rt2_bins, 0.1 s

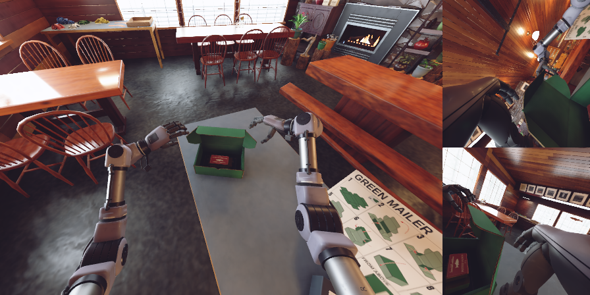R 743 -166 1013, 13 47 -87, 73 55 41, 74, tips 15 2 124, 25 91 126, 5 92 125, -15 92 122, -37 91 108. L 700 191 1029, 66 -55 -51, -7 63 -77, 75, tips 15 -2 124, 25 -91 126, 5 -92 126, -15 -92 122, -37 -90 109. Base. Head 1 50. Camera 237 1 1510, 64 1 -77, 1 -100 0

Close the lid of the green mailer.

0 129 129 128 128 128 128 57 128 128 128 128 128 128 128 128 128 128 128 128 128 128 128 142 123 131 131 123 120 55 128 128 128 128 128 128 128 128 128 128 128 128 128 128 128 128 128 128 128 128
